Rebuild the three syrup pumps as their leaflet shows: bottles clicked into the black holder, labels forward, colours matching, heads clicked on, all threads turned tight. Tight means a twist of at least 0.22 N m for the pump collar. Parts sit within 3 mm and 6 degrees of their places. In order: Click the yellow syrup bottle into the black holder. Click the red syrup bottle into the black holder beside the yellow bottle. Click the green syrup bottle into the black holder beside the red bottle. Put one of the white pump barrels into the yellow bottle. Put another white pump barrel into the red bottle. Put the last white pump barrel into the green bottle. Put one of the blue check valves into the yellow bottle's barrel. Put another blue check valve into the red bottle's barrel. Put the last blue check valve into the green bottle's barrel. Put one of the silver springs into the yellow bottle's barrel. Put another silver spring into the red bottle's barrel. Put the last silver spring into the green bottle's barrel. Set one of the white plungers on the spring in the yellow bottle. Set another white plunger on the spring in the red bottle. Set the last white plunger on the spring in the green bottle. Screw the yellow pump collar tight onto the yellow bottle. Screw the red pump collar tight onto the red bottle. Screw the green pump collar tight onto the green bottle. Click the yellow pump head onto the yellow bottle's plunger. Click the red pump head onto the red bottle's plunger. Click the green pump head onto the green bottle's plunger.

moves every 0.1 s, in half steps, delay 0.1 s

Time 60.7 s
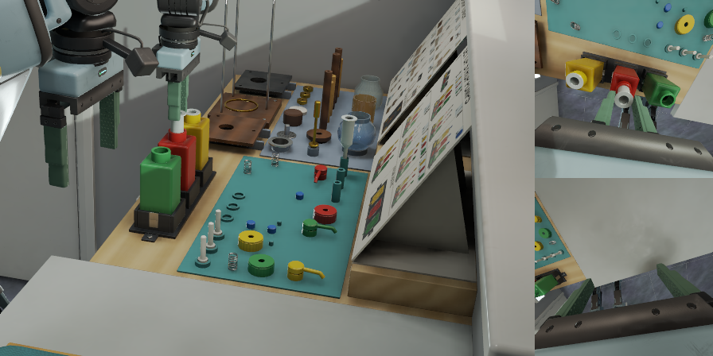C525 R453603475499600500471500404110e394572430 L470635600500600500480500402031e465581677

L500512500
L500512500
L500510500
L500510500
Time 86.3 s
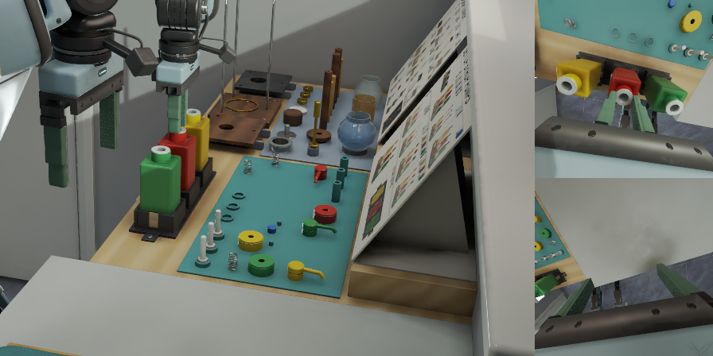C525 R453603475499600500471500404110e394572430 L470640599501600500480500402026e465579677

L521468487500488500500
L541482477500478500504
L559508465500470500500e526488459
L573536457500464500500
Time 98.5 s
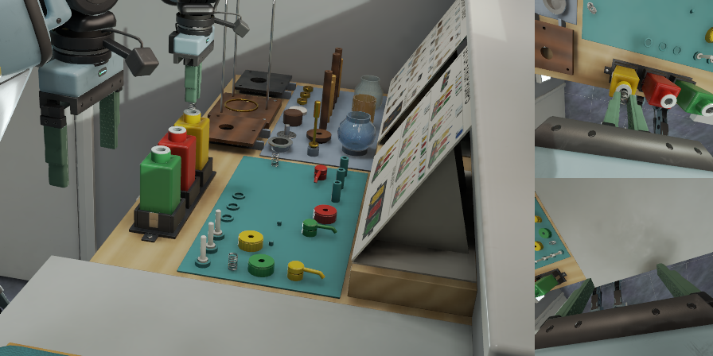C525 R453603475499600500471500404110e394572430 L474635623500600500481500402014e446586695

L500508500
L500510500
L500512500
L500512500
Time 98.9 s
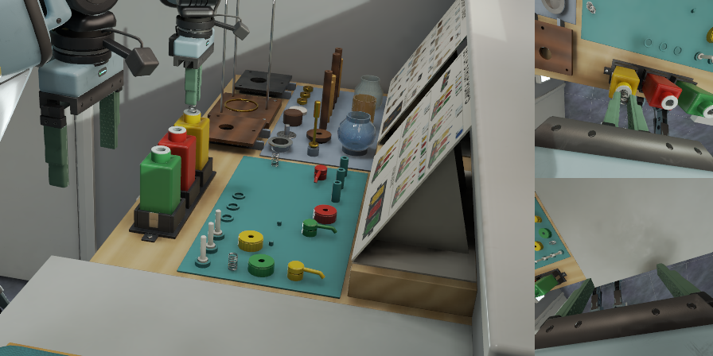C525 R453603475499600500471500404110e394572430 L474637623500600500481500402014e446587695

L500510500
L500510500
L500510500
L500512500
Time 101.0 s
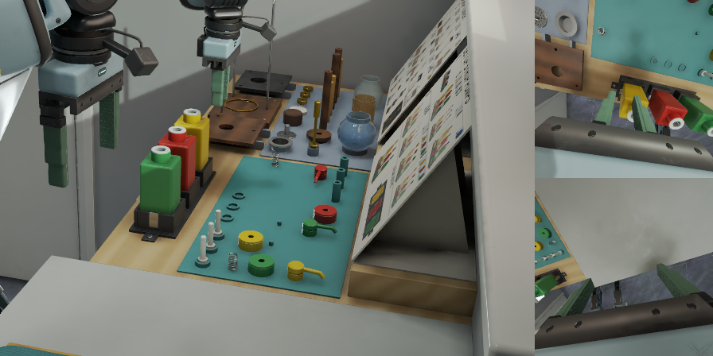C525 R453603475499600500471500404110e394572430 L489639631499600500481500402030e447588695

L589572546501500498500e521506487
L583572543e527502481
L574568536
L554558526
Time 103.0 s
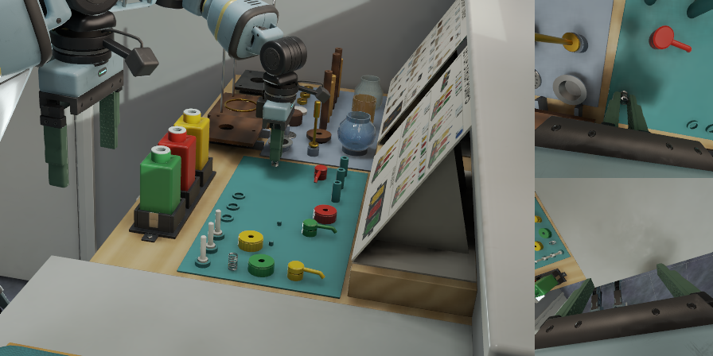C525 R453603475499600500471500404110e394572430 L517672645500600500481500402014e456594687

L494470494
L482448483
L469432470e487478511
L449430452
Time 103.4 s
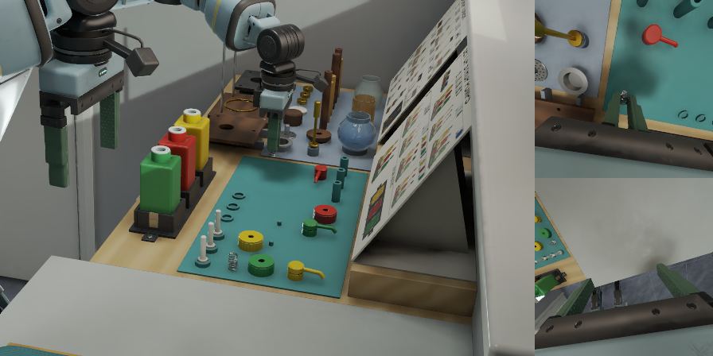C525 R453603475499600500471500404110e394572430 L514664642501600500481500402014e455593689

L433434436
L425436429
L423436426
Re502500501 L421438425e512474486
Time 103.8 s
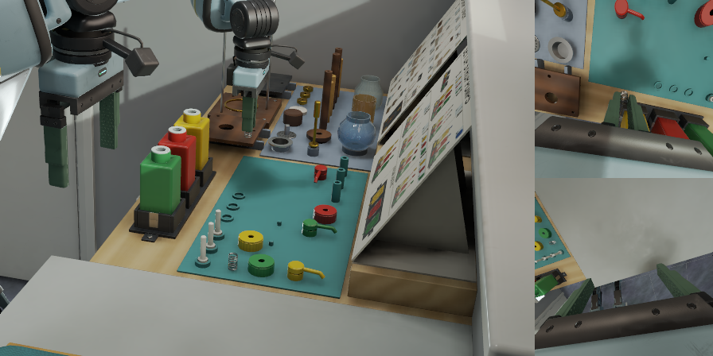C525 R453603475499600500471500404110e394572430 L500649628501600500481501402014e453589690

L421442425e519468479
L420446422
L419454421
L425470427
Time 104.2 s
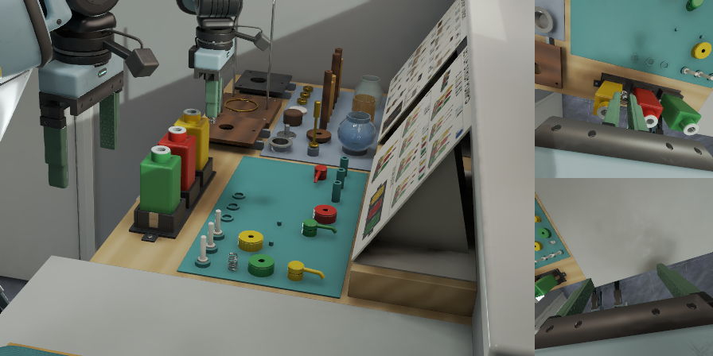C525 R453603475499600500471500404110e394572430 L483637612501600500481501402014e457583686

L434486439
L455500458
L476508474
L490506490
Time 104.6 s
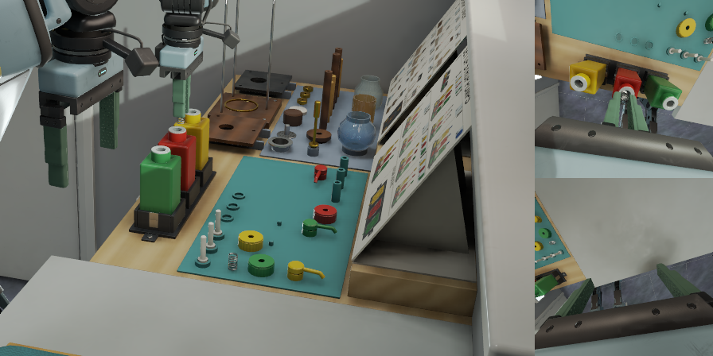C525 R453603475499600500471500404110e394572430 L470635600501600500481500402014e464578677

L498502496
hold
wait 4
L500502500
L500506500
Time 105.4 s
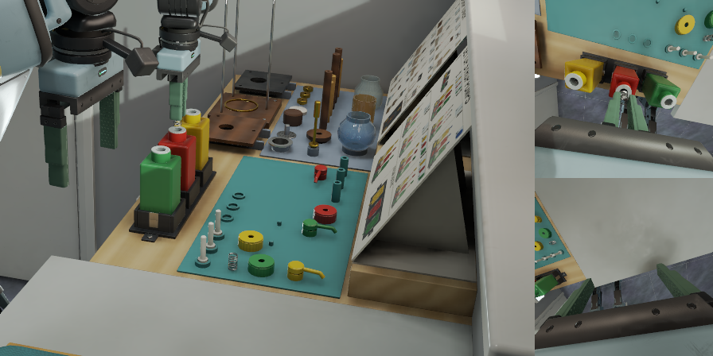C525 R453603475499600500471500404110e394572430 L470635599501600500481500402014e465578677

L500508500
L500510500
L500510500
L500510500e500498500
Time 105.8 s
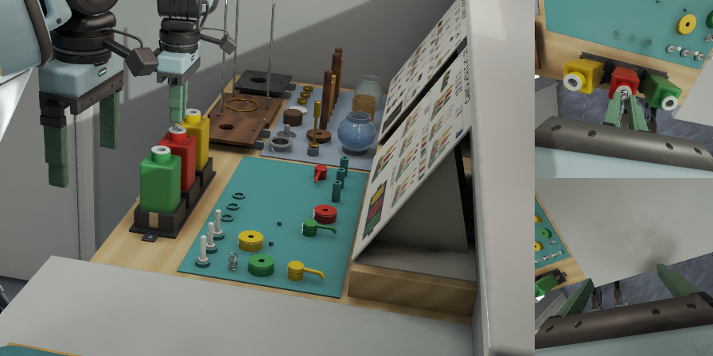C525 R453603475499600500471500404110e394572430 L470637599501600500481500402014e465579677

L500510500e500498500
L500510500
L500512500
L500510500
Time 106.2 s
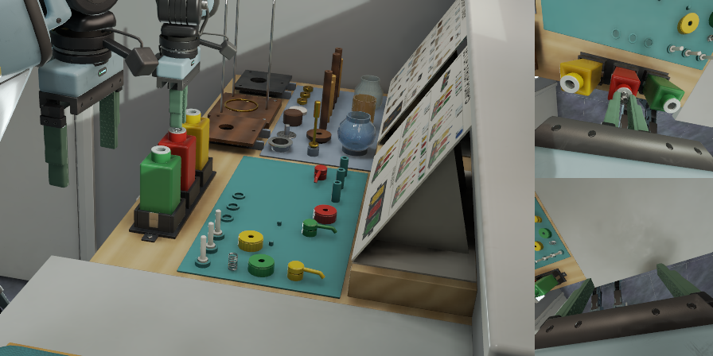C525 R453603475499600500471500404110e394572430 L470639599501600500481500402014e465579676

L500508500
hold
hold
hold
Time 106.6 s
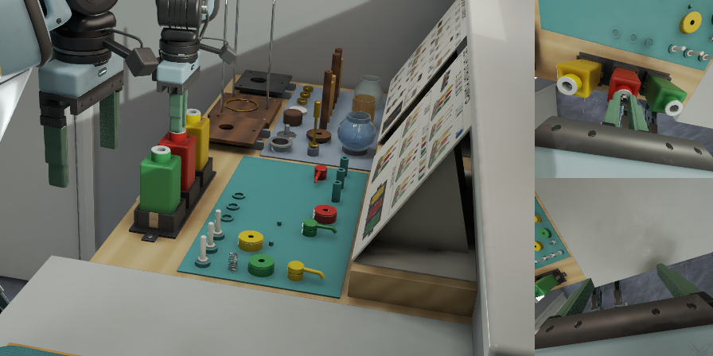C525 R453603475499600500471500404110e394572430 L470641599501600500481500402014e465580676

L500500500500500500512
hold
hold
hold
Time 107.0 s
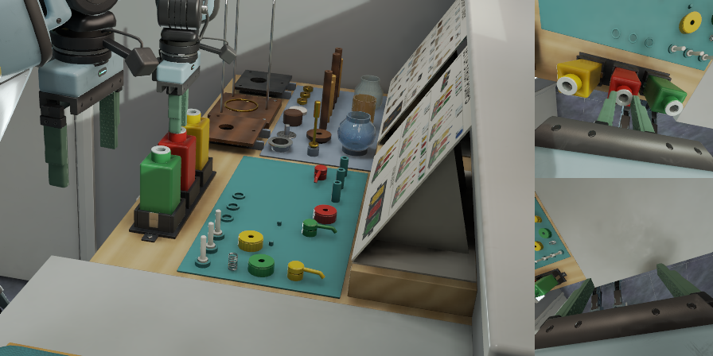C525 R453603475499600500471500404110e394572430 L470641599501600500481500402026e465580676

L500492500
L501478498
L507468488
L514466471
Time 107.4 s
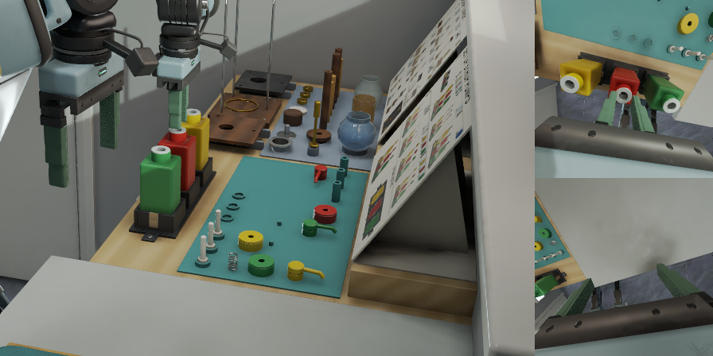C525 R453603475499600500471500404110e394572430 L470638599501600500481500402026e465579676

L524482449500500500504
L537510424e545486426
L547534407e552496405
L549548399e551510400
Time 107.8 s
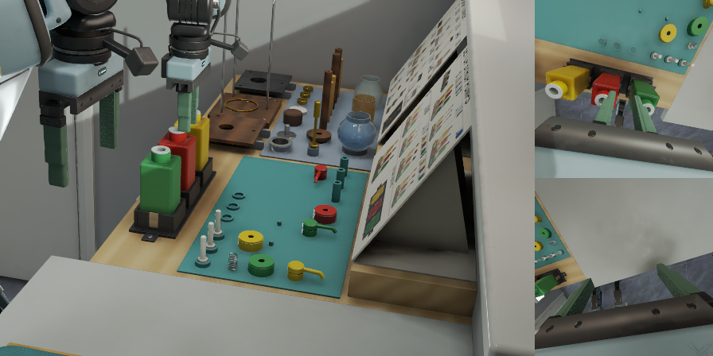C525 R453603475499600500471500404110e394572430 L478638583500600500480500402030e474576660

L549556399e545520394
L550556397
L550556397
L550558397
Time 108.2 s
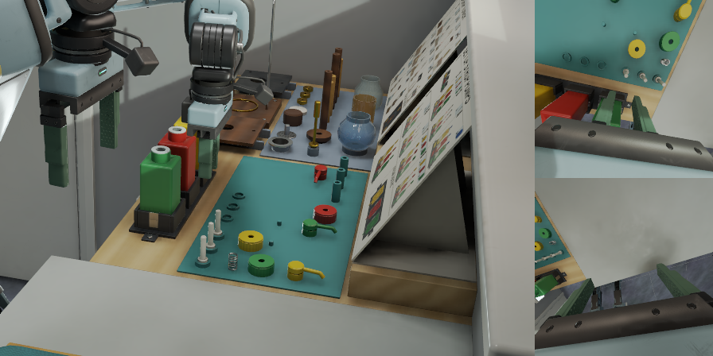C525 R453603475499600500471500404110e394572430 L488649561500600500481500402030e483581637

L549556403
L542554416e503534410
L532548436e499528430
L520536461
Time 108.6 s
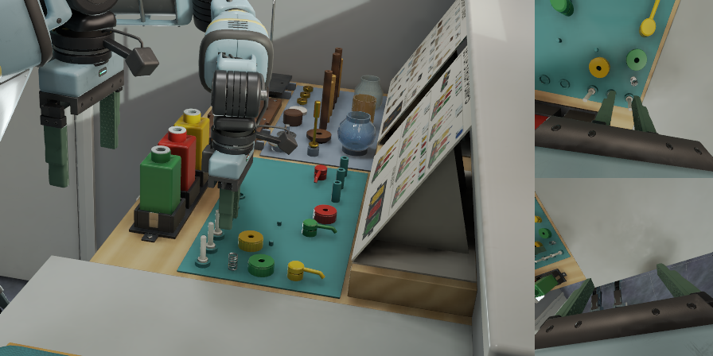C525 R453603475499600500471500404110e394572430 L496660544500600500481500402030e484587621

L510524483
hold
L503502499
hold
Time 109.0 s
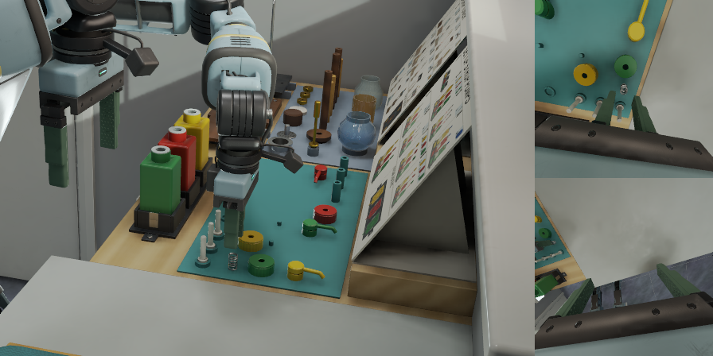C525 R453603475499600500471500404110e394572430 L498664541500600500481500402030e484591615

hold
L500512500
L500524500
L500532500
L500532500
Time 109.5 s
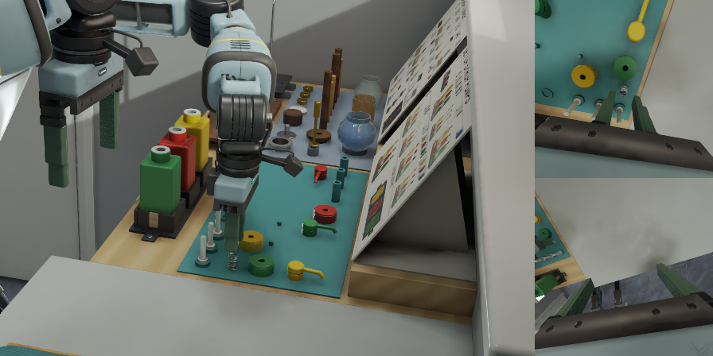C525 R453603475499600500471500404110e394572430 L498666540500600500481500402030e484592614

L500526500
L500518500500502500477
L500510500
hold
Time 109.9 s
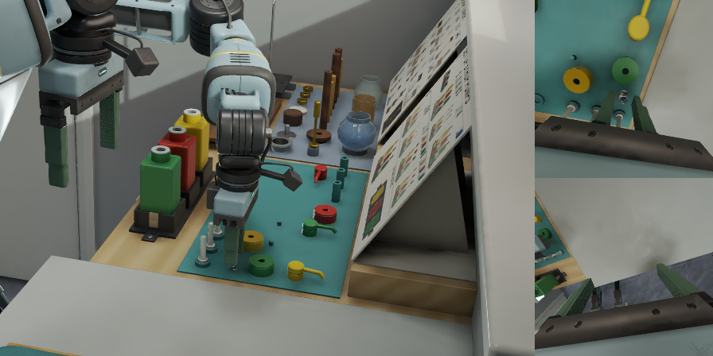C525 R453603475499600500471500404110e394572430 L498672541500600500480500402026e484596614

hold
L500498500
L499486502
L495468504
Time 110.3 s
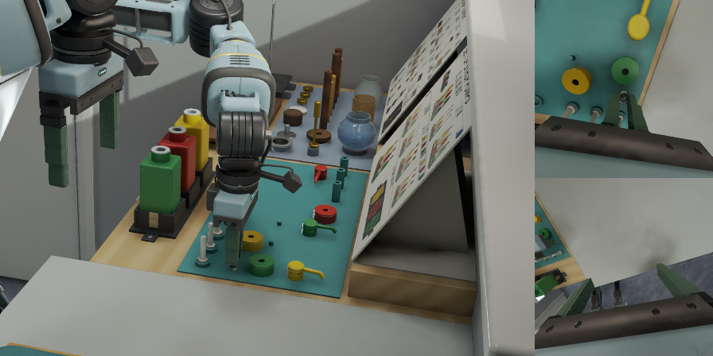C525 R453603475499600500471500404110e394572430 L498672541500600500480500402014e484596614

L487444515e502460520
L473428531
L456420548
L442420561
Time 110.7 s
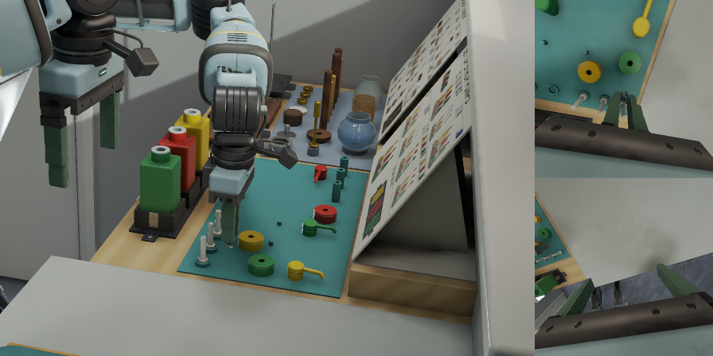C525 R453603475499600500471500404110e394572430 L494659545501600500480500402014e484586622

L435422569e491448576
L430428573e487450575
L428432574502498501500e481454577
L429438575
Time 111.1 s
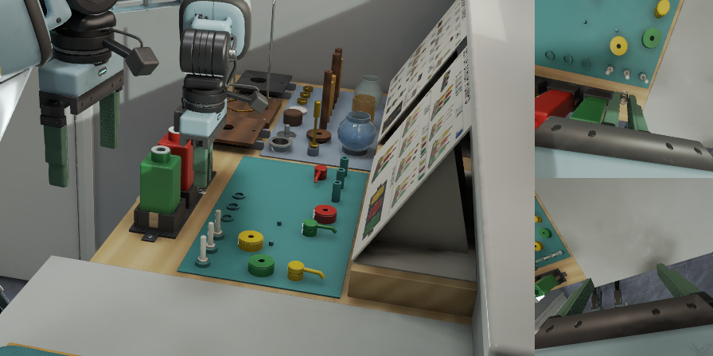C525 R453603475499600500471500404110e394572430 L482644558501600499480499402014e482578635

L434454571
L443476559
L460494542
L477504524
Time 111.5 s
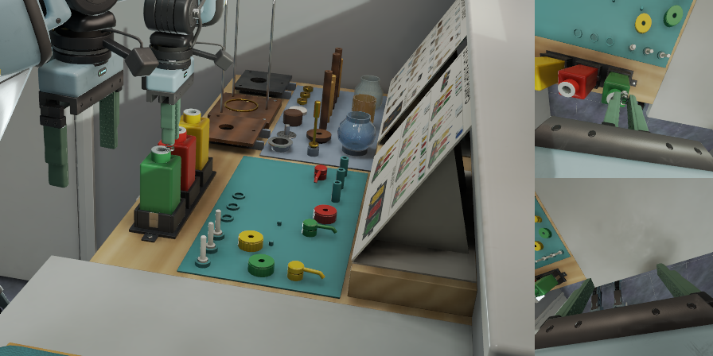C525 R453603475499600500471500404110e394572430 L468635573501600499481500402014e478572649

L490506510
hold
hold
hold
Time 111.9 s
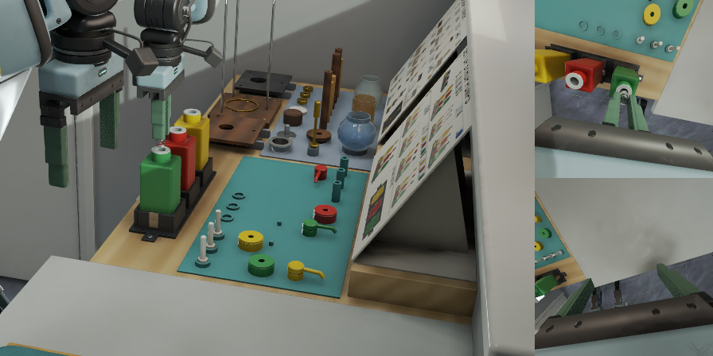C525 R453603475499600500471500404110e394572430 L465635576501600500481500402014e477573652

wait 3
L500502500
L500506500
L500508500
L501510498
L500510500
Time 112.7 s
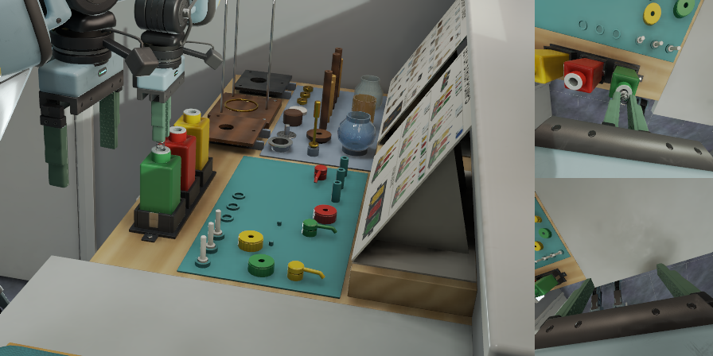C525 R453603475499600500471500404110e394572430 L465636576501600500481500402014e477573652

L500510500
L500512500
L500512500
L500510500
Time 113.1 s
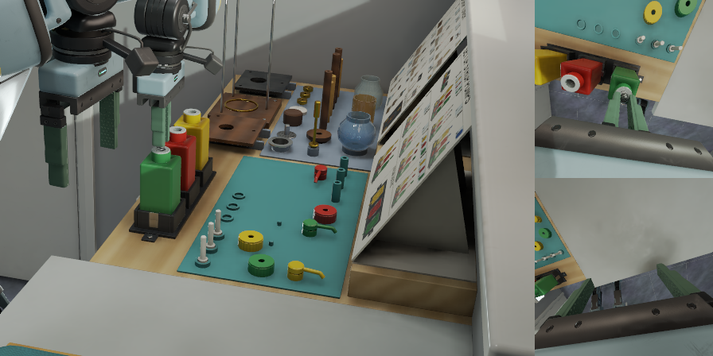C525 R453603475499600500471500404110e394572430 L465639576501600500481500402014e478575651

L500510500
L500508500
hold
hold
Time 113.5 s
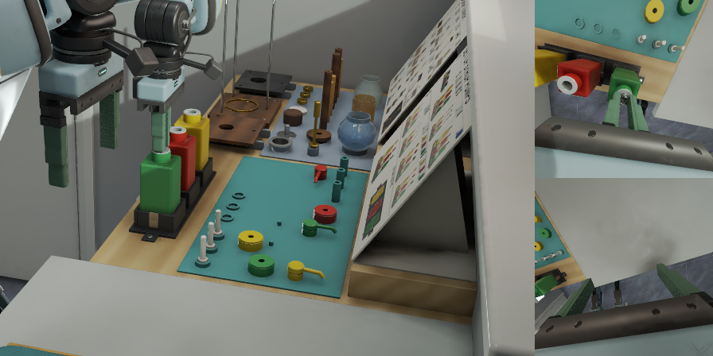C525 R453603475499600500471500404110e394572430 L465641576501600500481500402014e478576651

hold
L500500500500500500512
hold
hold
hold
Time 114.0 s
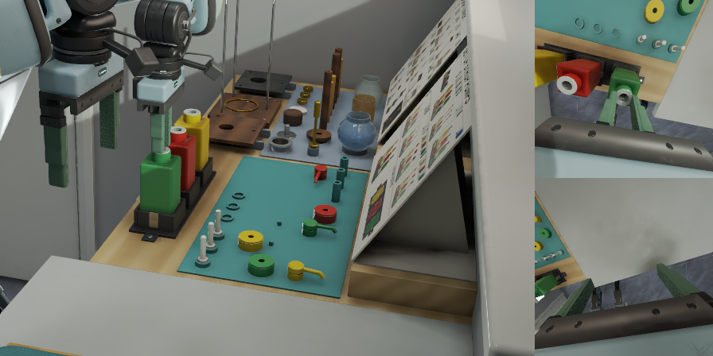C525 R453603475499600500471500404110e394572430 L465641576501600500481500402026e478576651

L500492500
L500480500e496484500
L509472496500498500500e495478501
L524468491500496500500
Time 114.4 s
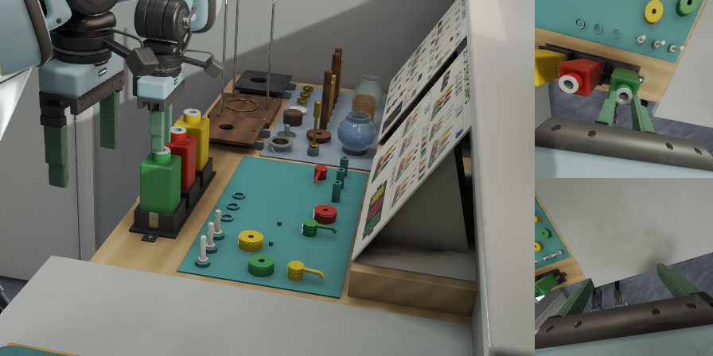C525 R453603475499600500471500404110e394572430 L465638576501600500481500402026e477573651

L541484484500492500500
L560514477500490500500
L569546473500488500500
L570566471500486500500
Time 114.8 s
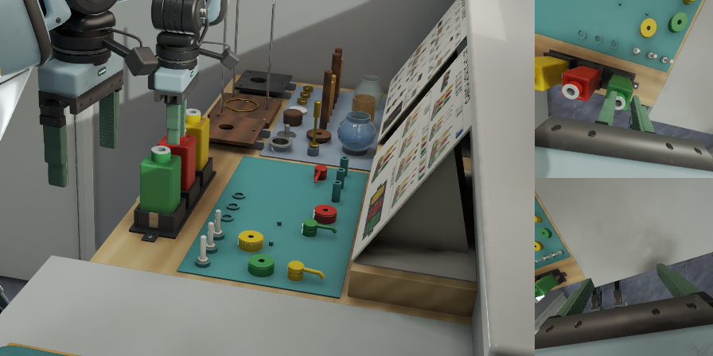C525 R453603475499600500471500404110e394572430 L473636572501600500486500401026e478574649

L564574472500488500500e516538468
L557574477498490499500e512532470
L542562483498492499500e509530480
L527544490499494497500
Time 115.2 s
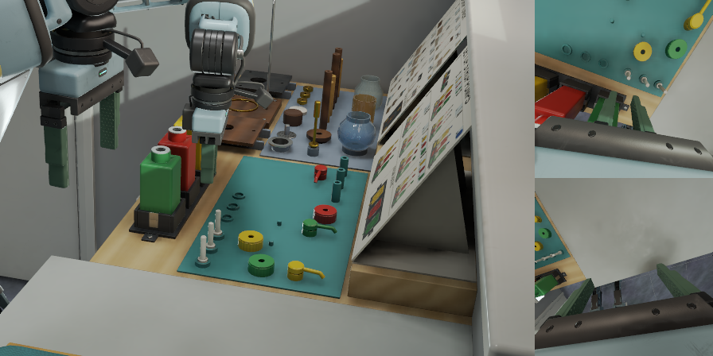C525 R453603475499600500471500404110e394572430 L487651567500600500495500400026e482581643

L512528495
hold
L500502500500500500500
hold
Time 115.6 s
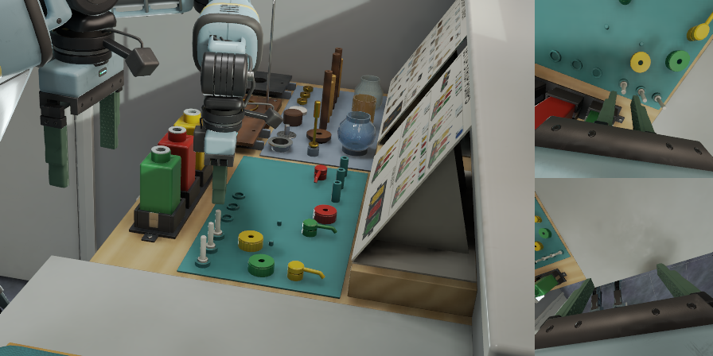C525 R453603475499600500471500404110e394572430 L491658565501600500498500400026e482585640

hold
L500514500
L500530500
L500540500
L498540499
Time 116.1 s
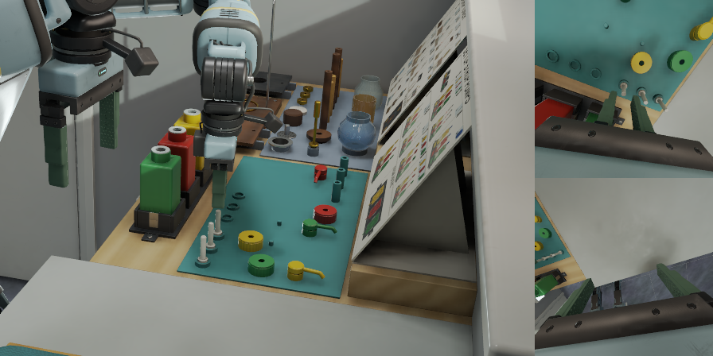C525 R453603475499600500471500404110e394572430 L491661565501600500498500400026e483587640

L500532500
L500524500500500500474
L500512500
hold
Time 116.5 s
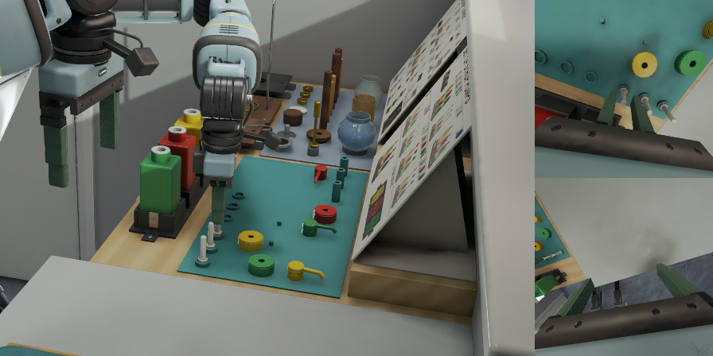C525 R453603475499600500471500404110e394572430 L491668565501600500498500400018e483591639

hold
L500498500
L500486500
L500468504e498480508
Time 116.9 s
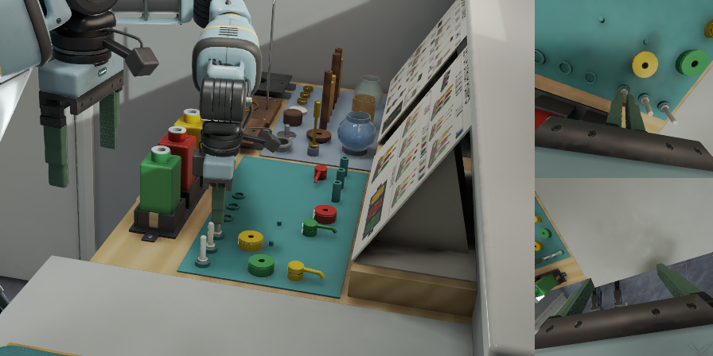C525 R453603475499600500471500404110e394572430 L491668565501600500498500400008e483591639

L496446519500502500500e493466524
L491430536e486460548
L484424560500504500500e478462566
L477424577499508502500e468462583
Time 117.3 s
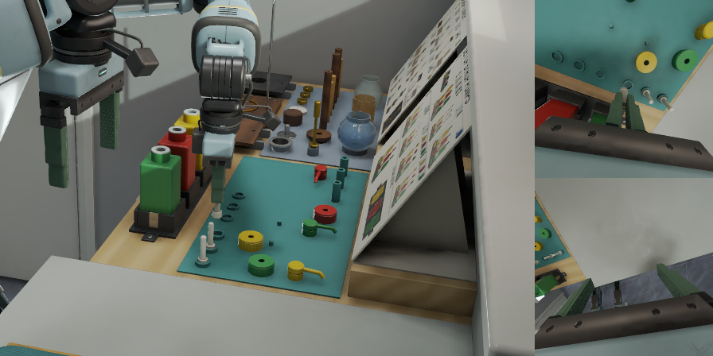C525 R453603475499600500471500404110e394572430 L490657569501600500497500400008e482585645

L473426586501508503500
L475428592502508501500
L473436595502508501500
L472442597502508501500
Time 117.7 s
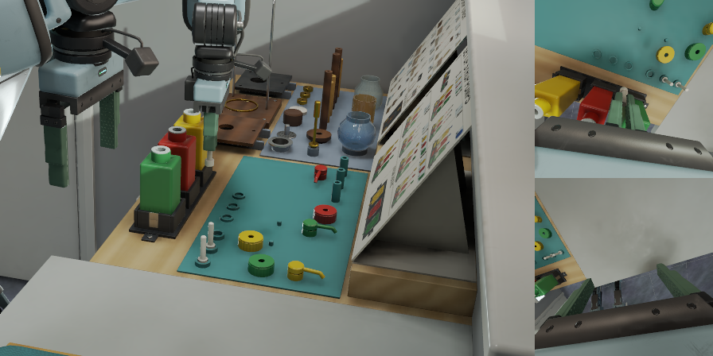C525 R453604475499600500471500404110e394572430 L484639590501600499490499400008e470578669

L471454603502510501500
L469466607502510501500
L471482599502508501500
L477494584502506501500
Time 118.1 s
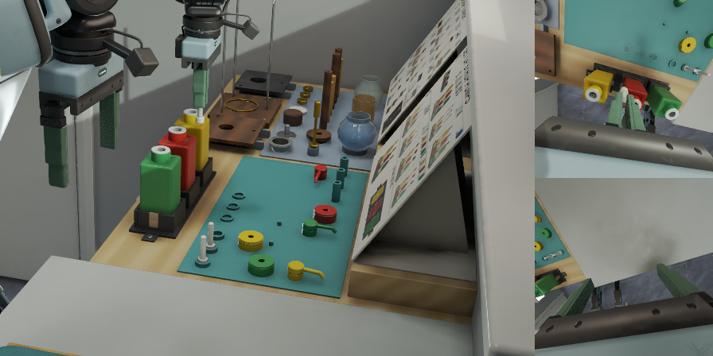C525 R453603475499600500471500404110e394572430 L478631610501600500484500401008e458580684

L486504557502504501500
L492508530500504500500
L496506514
hold
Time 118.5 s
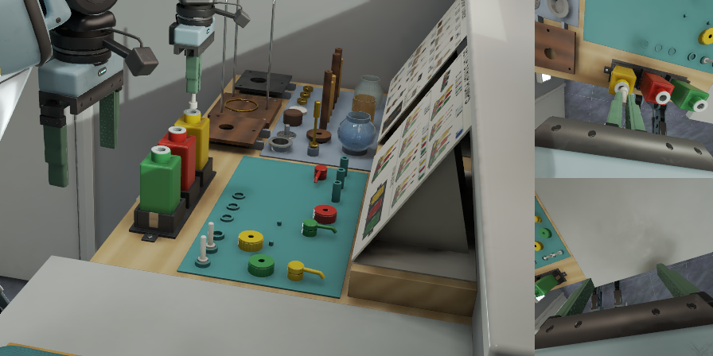C525 R453603475499600500471500404110e394572430 L474631623501600500480500402008e446586695

L500500500
hold
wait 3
L500502500
L500506500
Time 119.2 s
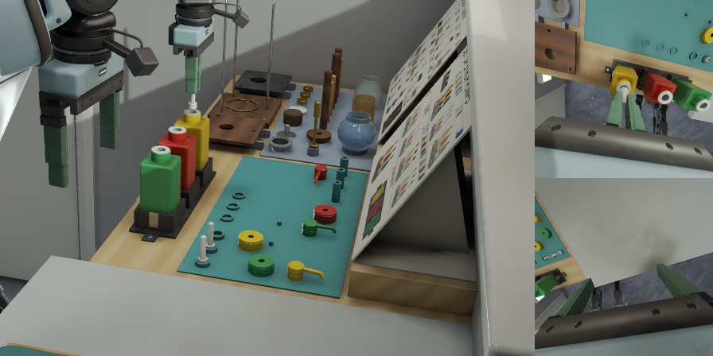C525 R453603475499600500471500404110e394572430 L474631623501600500480500402008e446586695

L500510500
L500510500
L499510502
L499510502
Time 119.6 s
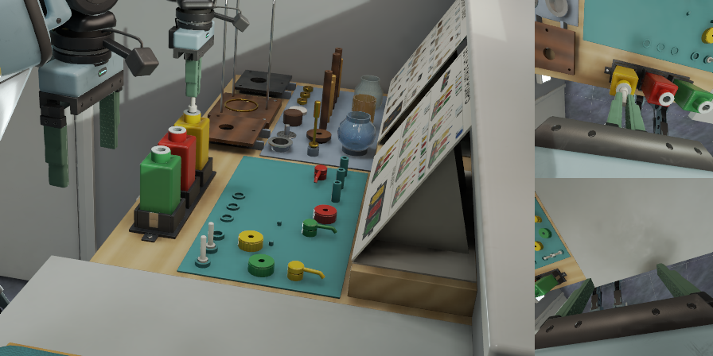C525 R453603475499600500471500404110e394572430 L474633623501600500480500402008e446586695

L500510500
L501510498
L500510500
L500510500
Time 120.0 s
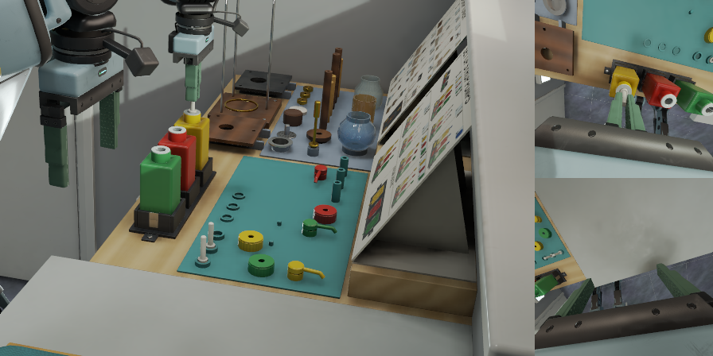C525 R453603475499600500471500404110e394572430 L474636623501600500480500402008e446587695

L500508500
hold
hold
hold
L500500500500500500514
